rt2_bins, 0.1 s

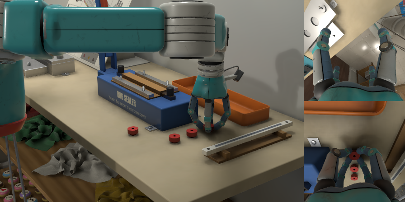R 515 -316 17, 0 1 -100, -77 -64 0, 20, tips 0 -16 124, 16 0 123, 0 17 122, -17 0 123. L 339 337 191, 0 0 -100, 0 -100 0, 126, tips 0 73 123, 73 0 123, 0 -73 123, -73 0 123. Camera -275 -1090 495, 58 73 -35, 78 -63 -2

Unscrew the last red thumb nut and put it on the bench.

0 128 128 128 128 128 128 244 128 124 130 133 129 130 129 133 130 123 129 131 128 128 128 128 128 128 0 128 128 128 128 128 128 128 128 128 128 128 128
